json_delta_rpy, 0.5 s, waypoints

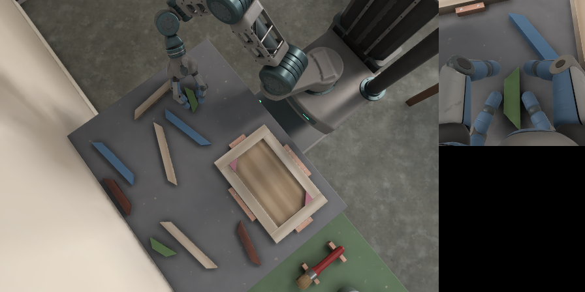R 465 -199 891, 22 69 -69, 53 -68 -51, 53, tips 0 -36 158, 36 0 158, 0 36 158, -36 0 158. Base. Camera 609 138 1878, -11 -14 -98, -79 61 0

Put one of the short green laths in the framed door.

{"arm": {"position": {"x": -0.2, "y": 0.0, "z": -7.2}, "rotation": {"roll": 0.1, "pitch": 0.4, "yaw": -0.5}, "thumb": {"thumb_x": 0.0, "thumb_y": 0.7, "thumb_z": -0.4}, "index": {"index_x": 0.6, "index_y": 0.0, "index_z": 0.1}, "middle": {"middle_x": 0.0, "middle_y": -0.1, "middle_z": 0.1}}, "base": {"forward": 1.1, "left": 0.0, "turn_left": -0.1}}
